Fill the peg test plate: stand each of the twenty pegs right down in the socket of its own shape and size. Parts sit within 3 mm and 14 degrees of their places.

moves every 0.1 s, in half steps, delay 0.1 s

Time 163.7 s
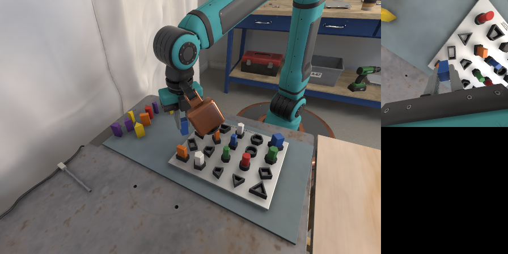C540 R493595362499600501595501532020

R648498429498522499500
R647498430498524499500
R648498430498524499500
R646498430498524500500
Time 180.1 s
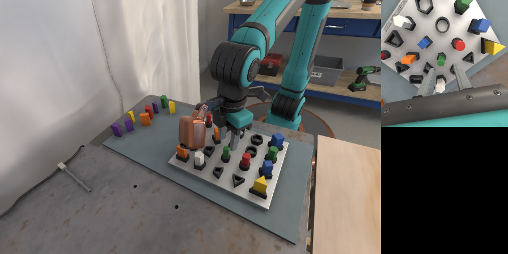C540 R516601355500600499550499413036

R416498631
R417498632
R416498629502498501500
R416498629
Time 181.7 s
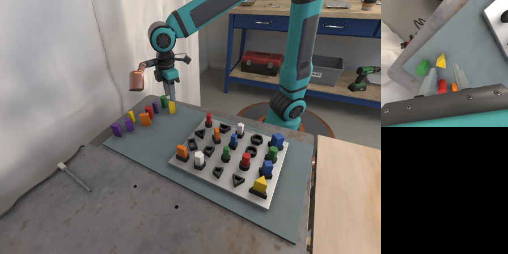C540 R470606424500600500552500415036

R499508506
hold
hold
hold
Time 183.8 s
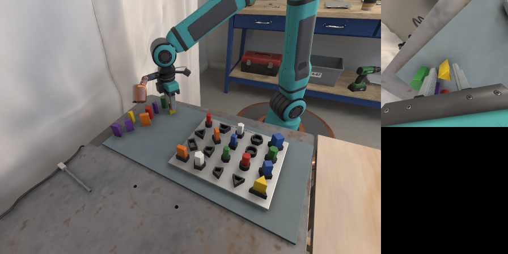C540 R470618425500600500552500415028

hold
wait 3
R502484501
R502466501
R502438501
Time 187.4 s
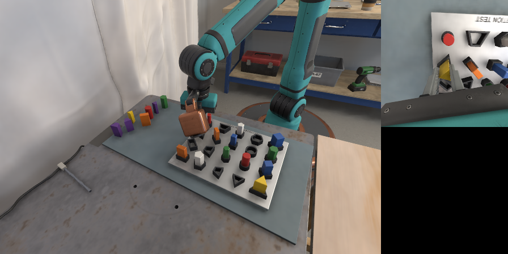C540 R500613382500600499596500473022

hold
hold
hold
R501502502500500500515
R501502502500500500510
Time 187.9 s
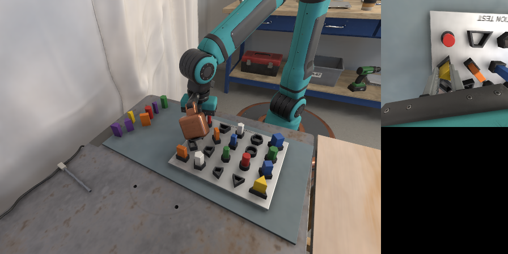C540 R500615382500600499596500473022

hold
hold
R502494499
R502482499
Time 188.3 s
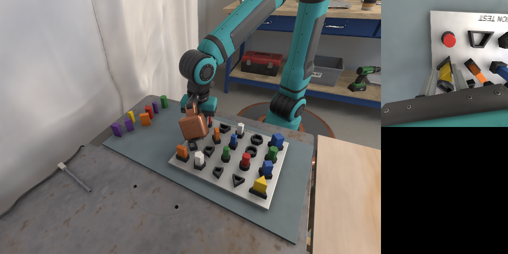C540 R500615382500600499596500473032

R500464500
R495442505
R485426513
R457428533
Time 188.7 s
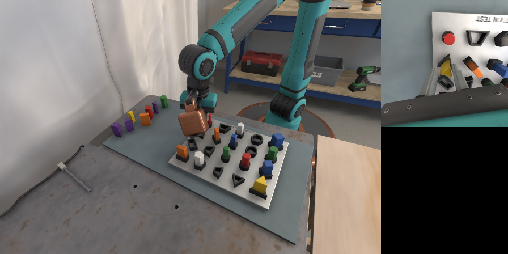C540 R499609383500600499596500473032

R425438550
R398460568
R387476577502502499508
R381488581
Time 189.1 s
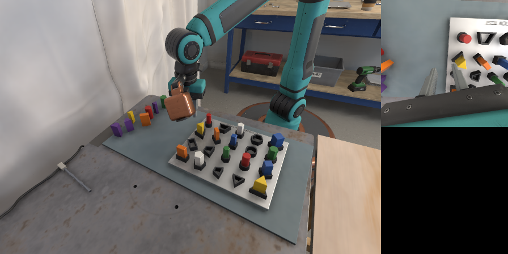C540 R486602391500600498596499472035

R380494583502502501500
R379496585
R378498583
R378502583502502501500
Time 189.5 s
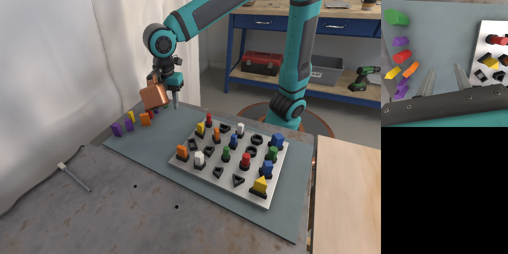C540 R468601403500600499596500472040

R384510580
R396520572
R415530559
R443534540501502502500
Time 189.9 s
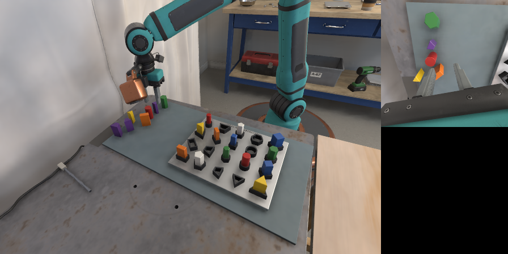C540 R452604414500600500596500471040

R466532525
R485522511
hold
hold
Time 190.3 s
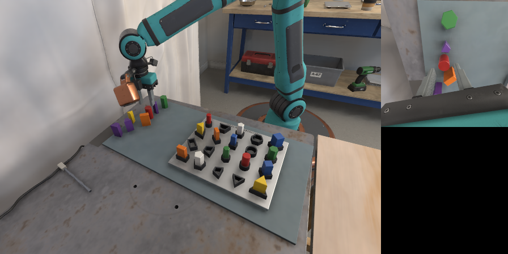C540 R447608417500600500595500470040

hold
hold
R503510501
R503524501502500499500
R503542501
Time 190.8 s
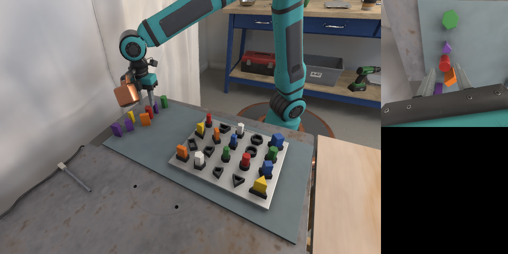C540 R447609417500600500595500470040

R502552499
R502548499
R502538499
R503522501
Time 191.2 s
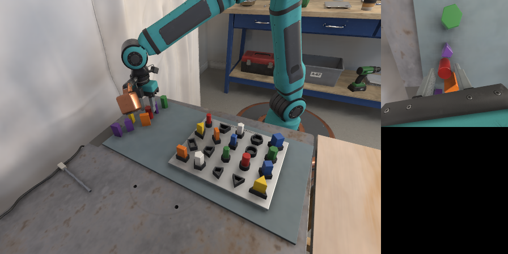C540 R447617417500600501595500470040

hold
hold
R503498501498500501460
hold
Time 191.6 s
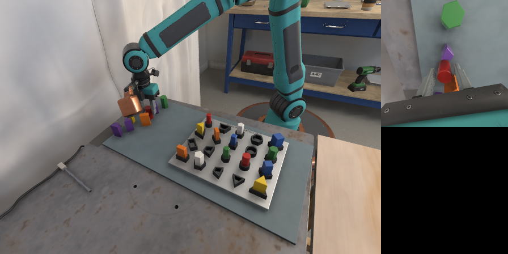C540 R447619417500600501595500470033

hold
hold
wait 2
R502482499
R502466499
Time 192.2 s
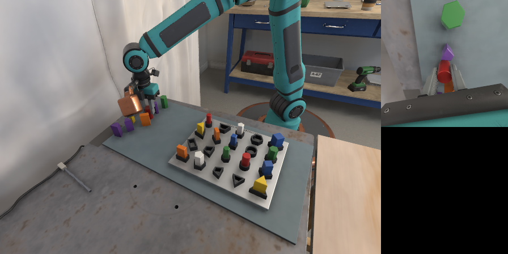C540 R447619417500600500595500470027

R502438499
R508414498
R523396486
R546388473
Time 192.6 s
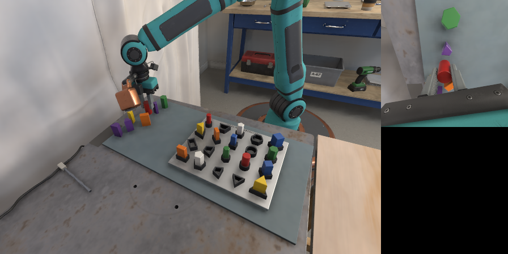C540 R448608417500600500595500470027

R575404453
R600428437
R618458427
R627478423
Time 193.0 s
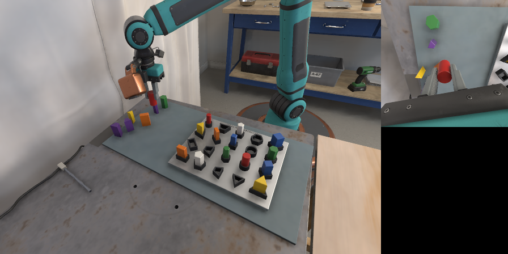C540 R460596409500600500595500470027

R632490421500500500500
R634496418
R634498418
R632498419
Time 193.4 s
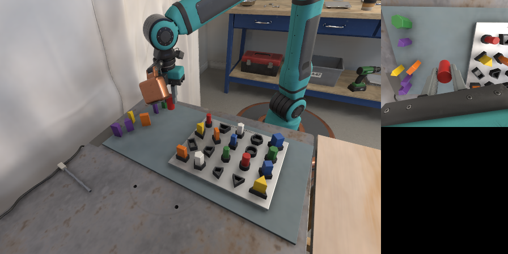C540 R479595397499600501595501470027

R631498418
R633498418
R633498418
R633498418
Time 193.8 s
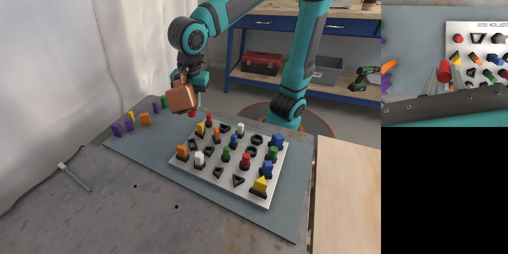C540 R498595384499600501595501470027

R634498420499500498500
R633498418
R634498420
R631502418
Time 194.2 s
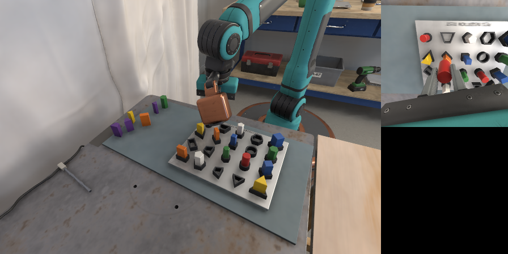C540 R518596372499600501595501470027

R628514421
R623530425
R598552439
R572564456
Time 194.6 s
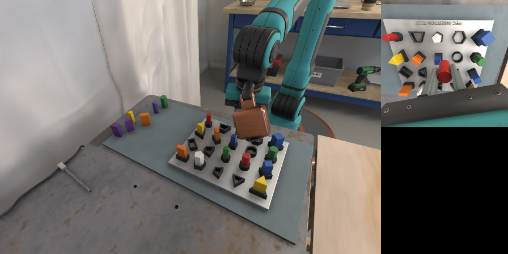C540 R536599361499600501595501470027

R541564477
R520552490
R508534498
hold
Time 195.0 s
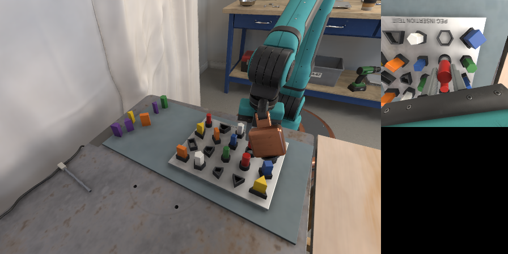C540 R541608358500600501595500470027

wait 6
R501498502
hold
hold
R499504503
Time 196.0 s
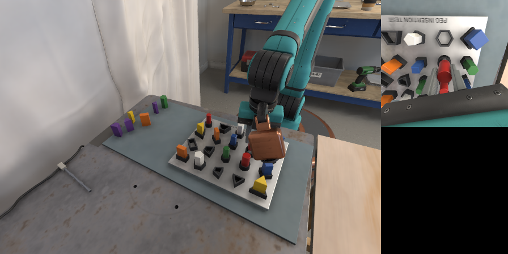C540 R541609358500600500595500470027

R499508503498500501500
R499514503
R501516502
R501520502
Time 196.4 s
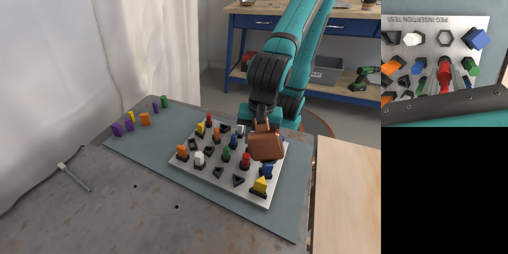C540 R540611358500600500595500470027

R500524500
R501526502
R501522502
R501514502
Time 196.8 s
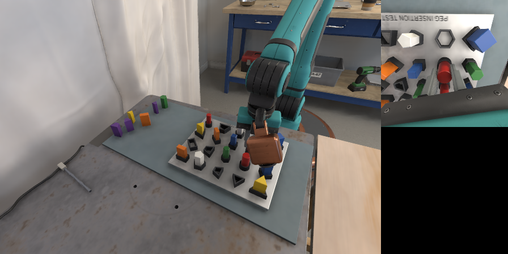C540 R540614358500600500595500470027

hold
hold
hold
R501502502500500500515
R501502502500500500510
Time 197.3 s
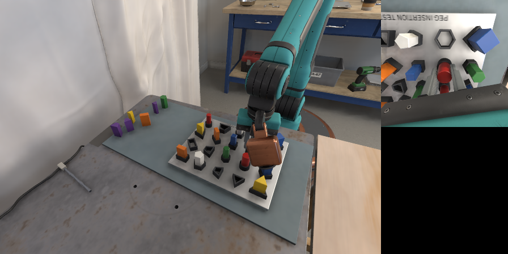C540 R541615358500600500595500470032

hold
hold
R501488502
R500474500
R497452503
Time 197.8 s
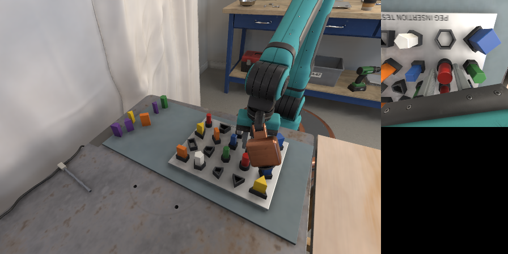C540 R540615358500600500595500470037

R490430509
R474424529500502500500
R446428557500504500500
R421448581500508500500
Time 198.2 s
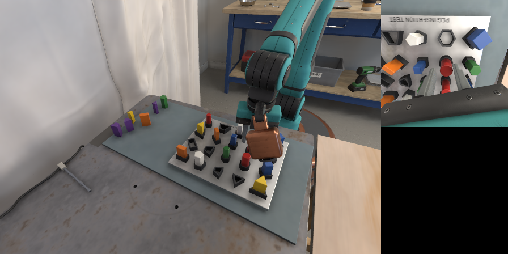C540 R538606360500600500595500470037

R403468596500514500500
R395484604501516502503
R393492607501518502500
R392496611501518502500
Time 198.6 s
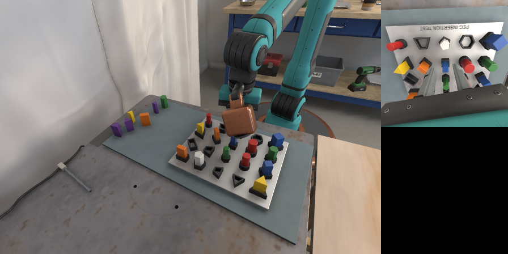C540 R525601373500600499593499464040

R391498610501520502500
R391498612503520501500
R392498611503520501500
R391498609503518501500
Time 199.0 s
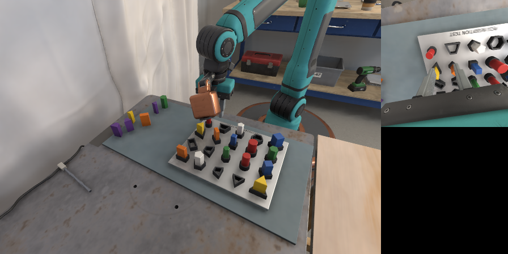C540 R508601389500600499589499455040

R390498609501518502500
R392498610501518502500
R391498610501518502500
R392500611503520501500
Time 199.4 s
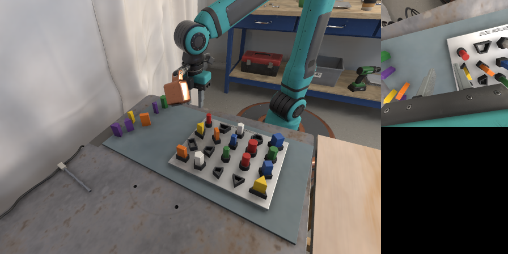C540 R492601405500600499584499446040

R391500611503520501500
R391502610503520501500
R391504609501518502500
R400514600501518502500
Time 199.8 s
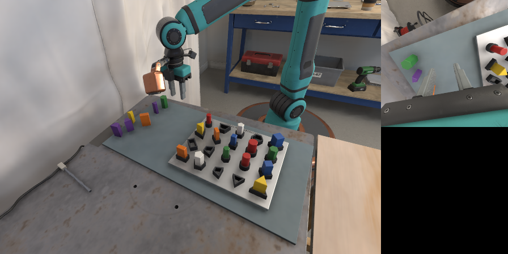C540 R476601421500600499578499438040

R415526586501518502500
R438536566501518502500
R458536543501516501500
R476530525501512501500
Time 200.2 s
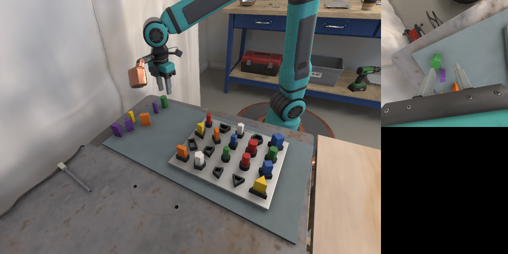C540 R463605434500600499572499431040

hold
hold
hold
hold
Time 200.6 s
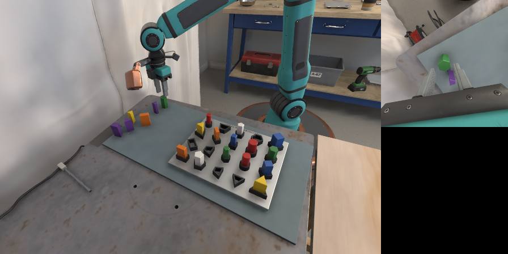C540 R461608436500600500570500428040

hold
hold
R503498500
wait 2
R504510499
R506522500501502501500
R506540500
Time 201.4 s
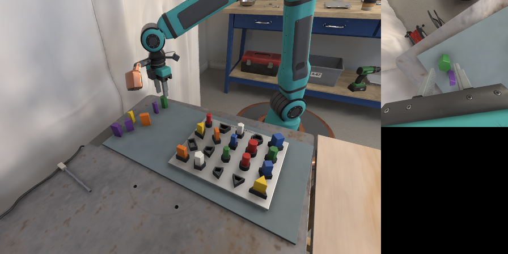C540 R461609436500600500569500428040

R504550501
R503548500
R503540500500500500500
hold
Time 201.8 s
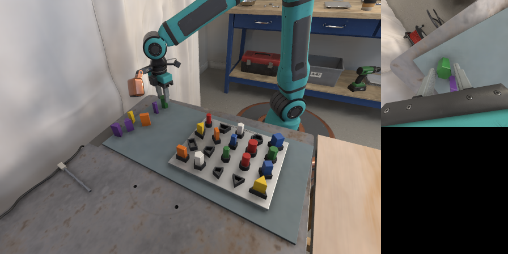C540 R461617436499600500569501428040

hold
hold
R503500500500500500460
hold
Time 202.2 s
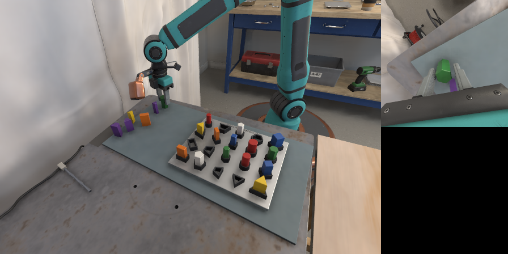C540 R461618436500600500569501428032

hold
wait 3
R501482501
R501464501
R501434501
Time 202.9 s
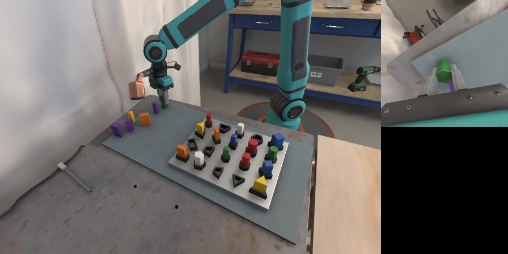C540 R461617436500600500569500428027

R506408497
R525390482500502500500
R551386463500504500500
R585406440500506500500
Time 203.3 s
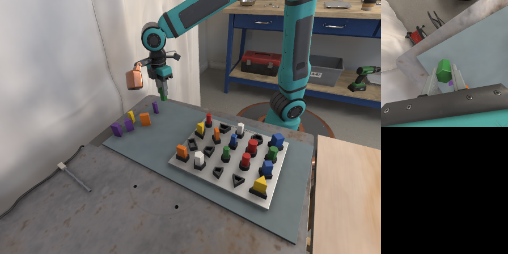C540 R464603434500600500568500427027

R609432421500508500500
R625462412500510500500
R631482406499510499500
R634492402498510499500
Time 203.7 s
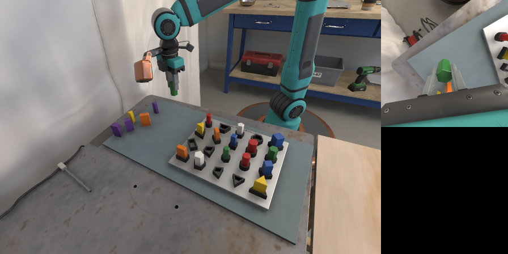C540 R480595422499600501565501424027

R634496402498510499500
R636498403498510499500
R636498402498510499500
R637498402498510499500
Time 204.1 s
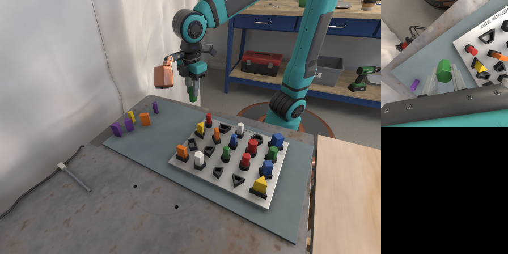C540 R500595407500600501561501421027

R637498401498510499500
R636498402498510499500
R636498401497510500500
R636498403498510499500
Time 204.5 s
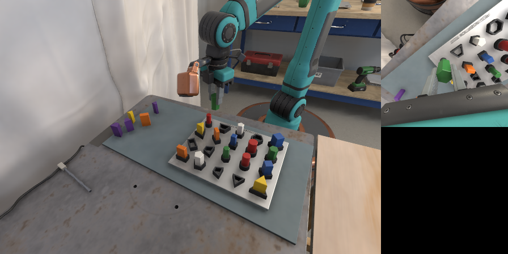C540 R519595393500600501557501418027

R636500402498512499500
R633512404498512499500
R627528409498512499500
R604548426498510499500
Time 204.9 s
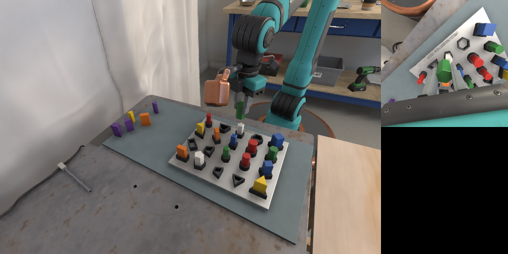C540 R539596378499600501552501415027

R576564445498510499500
R544566468
R523556484498506499500
R510536494
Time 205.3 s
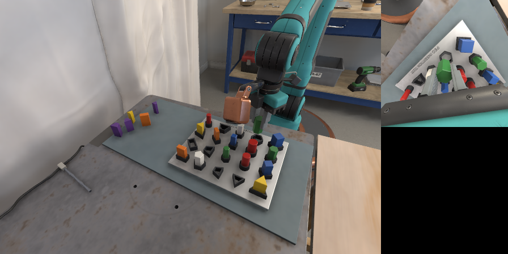C540 R548606371500600501549501413027

hold
hold
hold
hold
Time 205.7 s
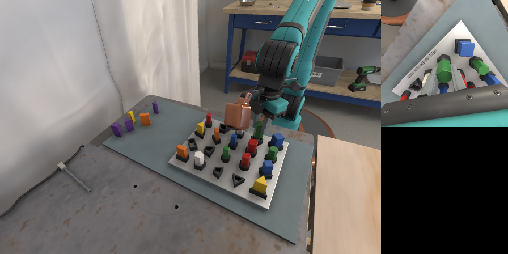C540 R549608371500600500548500412027

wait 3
R499498502
hold
hold
R501506503
R501514503
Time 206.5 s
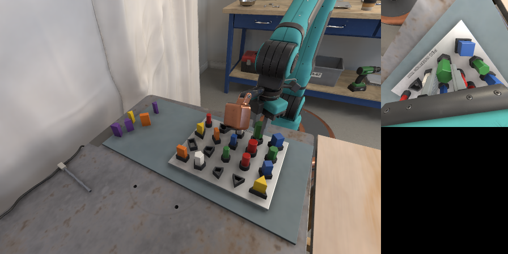C540 R548608371500600500548500412027

R501520503499500502500
R499520502
R499522502
R499524502
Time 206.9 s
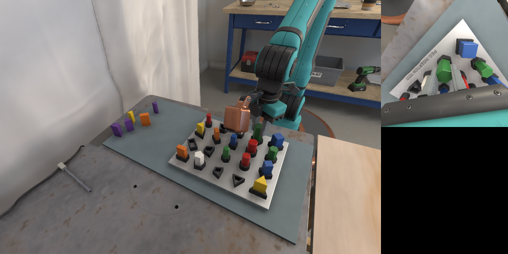C540 R548611371499600500548500412027

R499526502
R501522503
R501514503
hold
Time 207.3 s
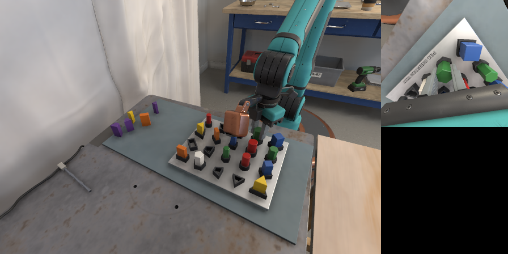C540 R548615371499600500548500412027

hold
hold
R499504502500500500514
R499504502500500500510
hold
